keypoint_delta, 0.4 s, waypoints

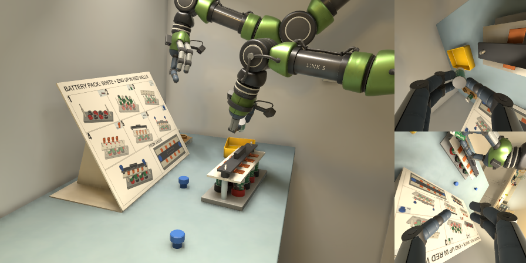R -50 76 965, 5 72 -69, 39 -65 -65, 34, tips 0 -26 145, 12 25 146, -12 25 147. L 133 200 897, 11 62 77, -51 70 -50, 17, tips 0 18 145, 12 -17 146, -12 -16 147. Base. Camera 348, 1 25 97, 100 -4 0

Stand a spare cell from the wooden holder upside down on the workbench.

R425421442510538626502586606i500500500m500500500 L579507602480562367484610345t500493497i500505498m500508497 B500500500
